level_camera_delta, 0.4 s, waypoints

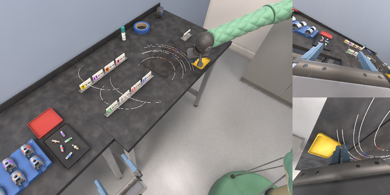R 265 793 811, -6 94 34, -98 0 -19, 6. L -121 665 163, -63 7 77, 72 -29 62, 110. Camera 826, -1 82 57, 100 1 0

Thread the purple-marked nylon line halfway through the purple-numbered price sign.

R508509471465521497502 L500500500500500500500
